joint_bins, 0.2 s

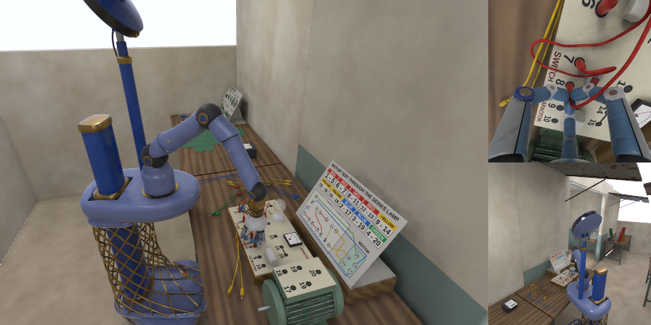R joints 15 46 -12 100 15 35 -44, 494 -194 75, 0 0 -100, 99 15 0, 2, tips 0 -9 132, 9 6 133, -7 4 132. Torso joints 585. Base. Camera 472 -1036 909, -3 88 -48, 100 3 1

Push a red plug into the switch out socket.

128 129 128 128 128 128 128 5 128 128 128 128 128 128 128 128 128 128 128 128 128
